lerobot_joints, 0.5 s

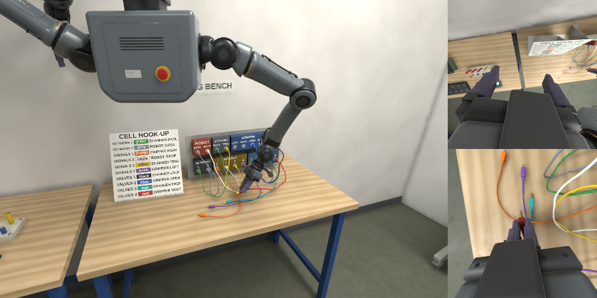R joints 4 69 -65 93 -39 7 -16, 149 -340 91, -18 49 -85, 94 34 0, 13. L joints 38 137 -12 135 -77 47 123, 243 438 684, 10 -2 -99, 2 -100 2, 94. Torso joints 702. Base. Camera -850 -263 714, 93 2 -38, 2 -100 0
{"right_j1.pos": 4.2, "right_j2.pos": 68.7, "right_j3.pos": -65.3, "right_j4.pos": 92.9, "right_j5.pos": -38.6, "right_j6.pos": 6.8, "right_j7.pos": -15.7, "right_grip.pos": 14, "left_j1.pos": 37.9, "left_j2.pos": 136.9, "left_j3.pos": -11.6, "left_j4.pos": 134.8, "left_j5.pos": -76.7, "left_j6.pos": 47.0, "left_j7.pos": 123.2, "left_grip.pos": 100, "t1.pos": 701.8, "forward.pos": 0.0, "left.pos": 0.0, "turn_left.pos": 0.0}

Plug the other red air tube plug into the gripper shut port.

{"right_j1.pos": -0.6, "right_j2.pos": 81.6, "right_j3.pos": -58.1, "right_j4.pos": 99.6, "right_j5.pos": -28.4, "right_j6.pos": 16.6, "right_j7.pos": 6.6, "right_grip.pos": 0, "left_j1.pos": 37.9, "left_j2.pos": 136.9, "left_j3.pos": -11.5, "left_j4.pos": 134.8, "left_j5.pos": -76.7, "left_j6.pos": 47.1, "left_j7.pos": 123.2, "left_grip.pos": 100, "t1.pos": 701.7, "forward.pos": 0.0, "left.pos": 0.0, "turn_left.pos": 0.0}
